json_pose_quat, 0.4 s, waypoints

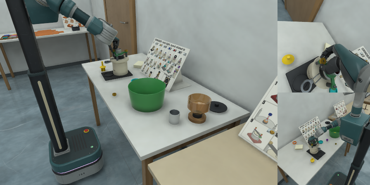R 456 110 935, -1 -1 -100, 87 50 -2, 17, tips 12 32 123, 24 64 125, 7 65 124, -10 41 58, -21 40 52. Base. Camera 29 -1288 1333, 36 80 -48, 90 -43 -4
{"arm": {"position": [0.456, 0.110, 0.935], "rotation": [0.001, -0.499, -0.866, 0.009], "gripper": 0.017, "thumb": [0.012, 0.032, 0.123], "index": [0.024, 0.064, 0.125], "middle": [0.007, 0.065, 0.124], "ring": [-0.010, 0.041, 0.058], "little": [-0.021, 0.040, 0.052]}, "base": [0.000, 0.000, 0.000]}

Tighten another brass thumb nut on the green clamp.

{"arm": {"position": [0.456, 0.111, 0.934], "rotation": [-0.004, -0.674, -0.739, 0.011], "gripper": 0.002, "thumb": [0.020, 0.054, 0.114], "index": [0.022, 0.054, 0.122], "middle": [0.006, 0.054, 0.121], "ring": [-0.010, 0.042, 0.057], "little": [-0.021, 0.041, 0.051]}}
